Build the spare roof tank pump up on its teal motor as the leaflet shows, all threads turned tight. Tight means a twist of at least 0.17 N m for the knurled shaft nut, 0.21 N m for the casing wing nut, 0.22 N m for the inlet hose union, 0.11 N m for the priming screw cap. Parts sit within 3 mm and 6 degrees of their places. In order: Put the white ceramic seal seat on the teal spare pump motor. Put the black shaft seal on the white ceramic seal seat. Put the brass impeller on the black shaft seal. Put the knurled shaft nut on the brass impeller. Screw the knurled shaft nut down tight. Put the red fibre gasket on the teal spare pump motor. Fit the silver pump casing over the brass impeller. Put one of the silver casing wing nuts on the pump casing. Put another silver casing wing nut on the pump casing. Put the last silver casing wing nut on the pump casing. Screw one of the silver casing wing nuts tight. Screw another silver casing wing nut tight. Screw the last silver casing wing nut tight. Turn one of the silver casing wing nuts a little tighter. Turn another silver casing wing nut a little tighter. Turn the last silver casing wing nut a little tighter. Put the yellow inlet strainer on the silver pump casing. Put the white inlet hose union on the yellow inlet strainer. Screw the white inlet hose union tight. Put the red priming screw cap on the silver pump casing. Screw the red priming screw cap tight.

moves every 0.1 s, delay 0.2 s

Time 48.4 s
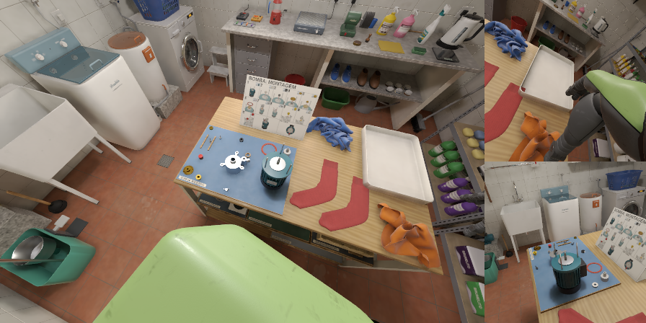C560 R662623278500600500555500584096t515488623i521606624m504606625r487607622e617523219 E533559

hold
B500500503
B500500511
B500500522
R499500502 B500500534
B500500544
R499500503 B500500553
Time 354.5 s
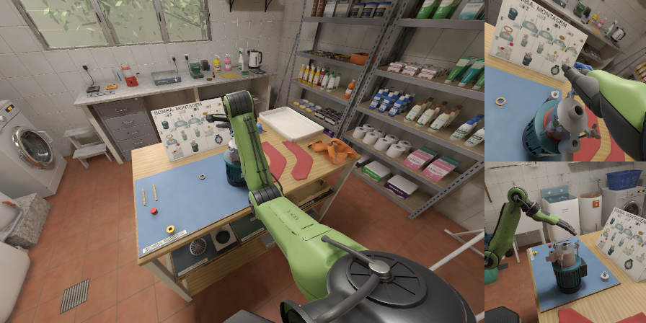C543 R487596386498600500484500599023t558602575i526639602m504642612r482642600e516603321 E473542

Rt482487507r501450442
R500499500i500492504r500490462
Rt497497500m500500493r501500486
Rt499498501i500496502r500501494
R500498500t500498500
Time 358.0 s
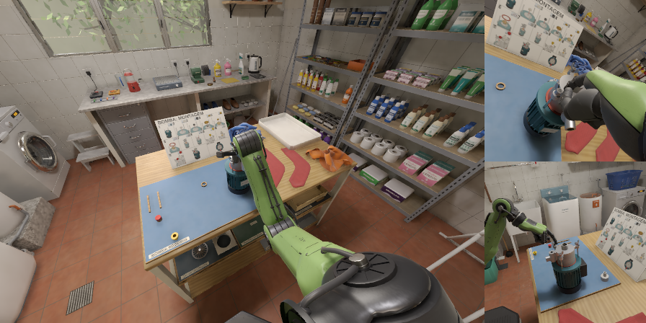C543 R495618373500600503488497599000t533578594i529610622m505540564r490538559e528622305 E473542

R502500494
R501500494
R501500494
R500500493
R499500493500499500500i500496501
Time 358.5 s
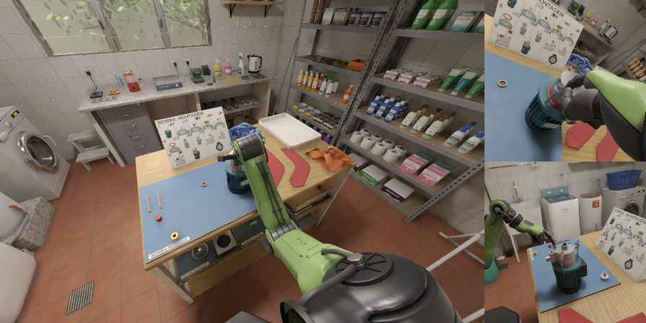C543 R496619370500600504488496599000t533578594i529612620m505540564r490538559e529624303 E473542

R497500494500498500500
R496500495500498500500i500495502
R495500496500498500500
R495499497500497500500i501496502
R494499498i502497501
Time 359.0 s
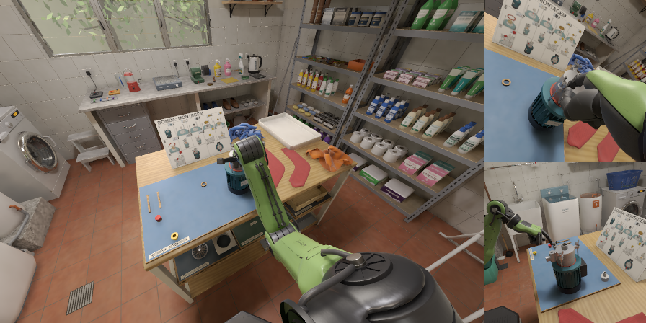C543 R495619367499600504486496599000t533578594i528611621m505540564r490538559e529625302 E473542

R494499499500497500500
R493500500
R492500501500497500500i503500500
R492500503
R493500504500498500500i504502499
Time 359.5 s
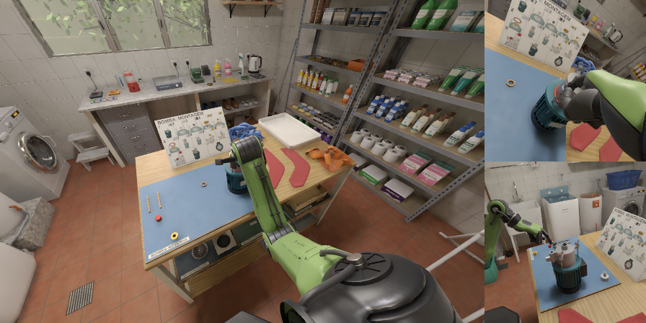C543 R493619367499600503483497598000t533578594i527607622m505540564r490538559e527625301 E473542

R494500505500498500500
R495500505i503504499
R496500506i502505498
R497500506
R498500507i501505498
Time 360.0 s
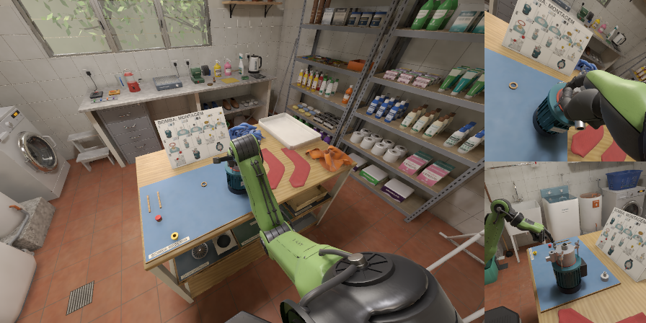C543 R491619369499600503480497598000t533578594i529606623m505540564r490538559e525624302 E473542

R499500507i501507497
R501500506500501500500i500507497
R503500505i499505498
R504500505500502500500
R504500505500502500500i498504499
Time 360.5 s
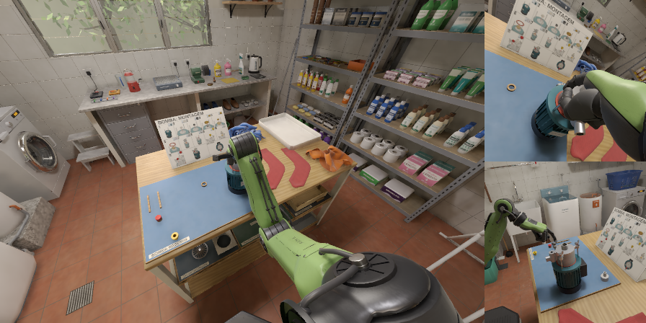C543 R490619372499600503481497598000t533578594i531609621m505540564r490538559e524623304 E473542

R504500504500502500500i497504499
R505500502500502500500i497503499
R506500501500503500500
R507500500500503500500i497501500
R507500499i497500500
